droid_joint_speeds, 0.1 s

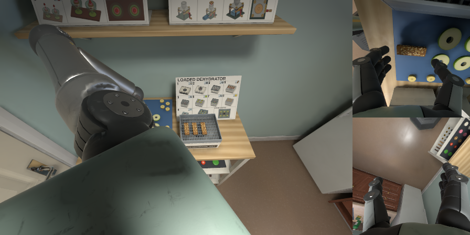R joints -36 139 49 109 -76 36 58, 489 -272 460, 0 0 -100, 0 100 0, 126, tips 0 -75 145, 23 74 147, 0 74 147, -23 74 147. L joints 55 105 -111 121 -36 -17 -25, 172 507 71, 0 1 -100, 50 86 1, 91, tips 0 55 145, 23 -54 147, 0 -53 146, -23 -55 146. Torso joints 924. Base. Head 58 52. Camera 92 65 783, 33 52 -79, 85 -53 0

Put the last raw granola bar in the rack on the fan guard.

[0.01, -0.01, 0.00, 0.02, 0.00, 0.00, 0.01, 0.00, 0.000, 0.000, 0.000, 0.000, 0.000, 0.000, 0.000, 0.000, 0.000, 0.000, 0.000, 0.000, -0.03, 0.00, -0.05, 0.00, 0.09, -0.02, -0.03, 0.28, 0.000, 0.000, 0.000, 0.000, 0.000, 0.000, 0.000, 0.000, 0.000, 0.000, 0.000, 0.000, 0.000, 0.000, 0.000, 0.00, 0.00, 0.00]
